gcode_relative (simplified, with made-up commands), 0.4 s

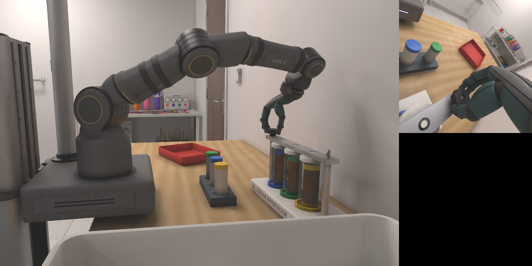R 533 73 184, 0 0 -100, -39 92 0, 28, tips 14 19 104, 20 60 105, 5 60 105. Base. Camera 144 -812 328, 18 97 -16, 98 -19 0

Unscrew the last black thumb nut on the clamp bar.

G91 G1 X0.7 Y0.7 Z0.1 A-0.1 B0.0 C-35.9 S35.1
M100 (thumb) 0.7 -8.3 1.2
M100 (index) 0.8 5.9 0.6
M100 (middle) 0.0 5.9 0.7
